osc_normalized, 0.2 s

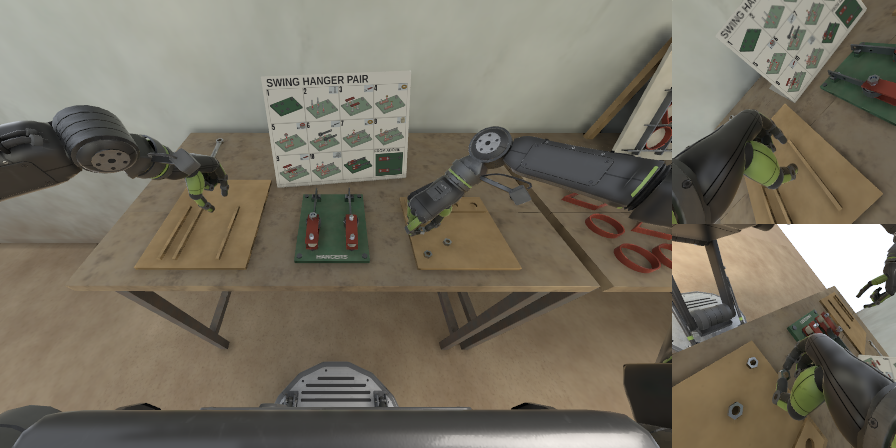R 435 -206 31, 2 -1 -100, -36 93 -1, 5, tips 18 32 106, 18 60 108, 7 44 65, -10 41 58, -21 41 52. L 466 266 114, 0 0 -100, -97 26 0, 22, tips 15 -21 124, 15 -72 125, 7 -44 74, -10 -40 66, -21 -39 59. Base. Head 0 50. Camera 99 -1 462, 64 0 -77, 0 -100 0

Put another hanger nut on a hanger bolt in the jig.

[-0.022, 0.273, 0.079, 0.000, -0.002, 0.245, 1.00, 0.000, 0.000, 0.000, 0.000, 0.000, 0.000, 0.000, 0.000, 0.000, 0.000, 0.000, 0.000, 0.000, 0.000, 0.000, 0.000, 0.002, -0.001, 0.000, 0.000, 0.000, 0.56, 0.000, 0.000, 0.000, 0.000, 0.000, 0.000, 0.000, 0.000, 0.000, 0.000, 0.000, 0.000, 0.000, 0.000, 0.000, 0.000, 0.000, 0.000, 0.000, 0.000]
